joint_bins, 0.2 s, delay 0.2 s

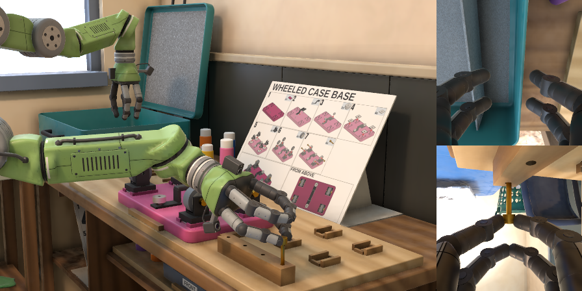R joints 22 -16 16 93 101 62 143, 433 -531 107, 31 -89 -35, 94 33 0, 8, tips 19 -12 146, 18 12 146, -18 5 144, -18 -5 144. L joints 23 35 33 34 134 128 -159, 607 424 156, 0 0 -100, -1 -100 0, 43, tips 18 30 146, 18 -29 146, -18 -29 146, -18 29 146. Torso joints 761. Base. Camera -134 -1233 404, 53 83 -19, 84 -54 0

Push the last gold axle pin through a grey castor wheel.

110 121 144 136 127 168 75 0 128 127 129 128 129 128 128 129 129 128 127 129 128 128 128 128 128 128 128 87 128 128 128 128 128 128 128 128 128 128 128 128 128 128 128 128
